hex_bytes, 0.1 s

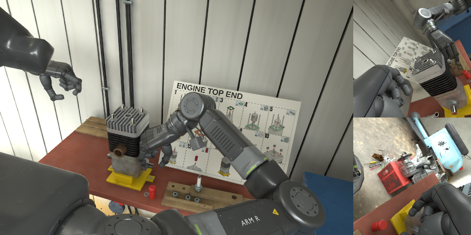R -39 506 570, -4 99 15, -99 -2 -14, 16, tips 15 25 124, 15 69 125, 6 44 74, -10 40 66, -22 39 60. L -296 371 695, 38 93 0, -93 38 -2, 17, tips 17 -24 106, 17 -69 108, 6 -43 74, -10 -41 66, -22 -39 60. Base. Camera 633, 3 52 85, 100 -5 0

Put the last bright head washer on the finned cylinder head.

8268108C181787F83AD43800800800800800800800800800800800800800800800800800800800800800D12800800800800800800800800800800800800800800800800800800
